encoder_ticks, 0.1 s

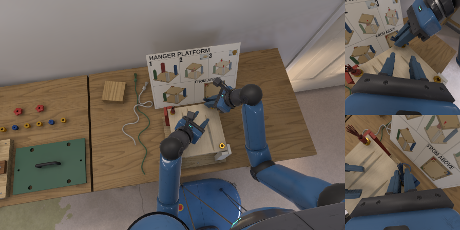R joints -12 15 121 23 -110 150, 515 -36 1056, 30 45 -84, 83 -56 0, 14. L joints -14 -7 142 28 -85 157, 440 20 1089, 55 -62 -56, -74 -67 0, 40. Torso joints 717. Base. Camera 175 172 1940, 33 -5 -94, -16 -99 -1
1909,2218,3430,2313,798,3751,14,1889,1967,3665,2363,1083,3830,40,717,0,0,2048

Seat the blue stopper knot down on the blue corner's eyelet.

1952,2159,3461,2394,898,3721,10,1887,1967,3665,2362,1083,3831,40,717,0,0,2048
